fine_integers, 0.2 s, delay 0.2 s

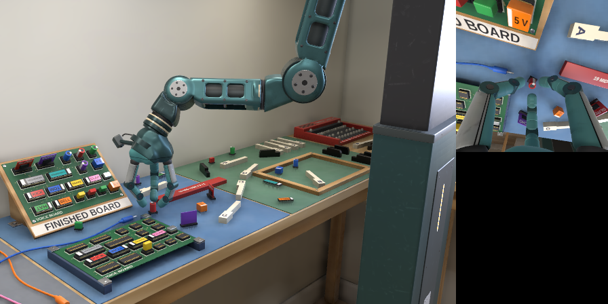R 370 247 37, 0 0 -100, -35 -94 0, 29, tips 0 -23 152, 20 11 153, -20 11 153. Base. Camera -404 1022 469, 57 -77 -28, -80 -60 2
36986,24673,3735,30904,-5633,-42,2875,0,-2267,15238,1960,1132,15303,-1968,1136,15267,0,0,0

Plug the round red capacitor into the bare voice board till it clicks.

36987,24628,2508,30902,-5696,-20,1203,0,-1458,15237,1194,736,15204,-1201,682,15268,10,0,-5
